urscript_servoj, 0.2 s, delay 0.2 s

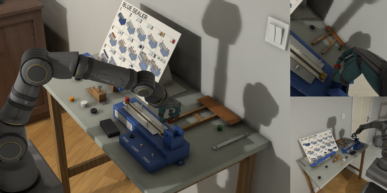R joints 17 18 -7 94 27 35 -40, 548 -148 106, 1 0 -100, 100 -2 1, 5, tips 14 26 90, 17 49 93, 6 38 53. Torso joints 418. Base. Camera -208 -1176 1018, 45 71 -54, 84 -54 0
servoj([0.2963, 0.3124, -0.1189, 1.6448, 0.4707, 0.6183, -0.6896])
rq_move(240)
set_thumb([0.014, 0.026, 0.090])
set_index([0.017, 0.049, 0.093])
set_middle([0.006, 0.038, 0.053])
set_torso([0.418])
set_base([0.000, 0.000, 0.0000])

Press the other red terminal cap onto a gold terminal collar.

servoj([0.3364, 0.2746, -0.0846, 1.7738, 0.5420, 0.5548, -0.8069])
rq_move(255)
set_thumb([0.017, 0.036, 0.086])
set_index([0.017, 0.039, 0.087])
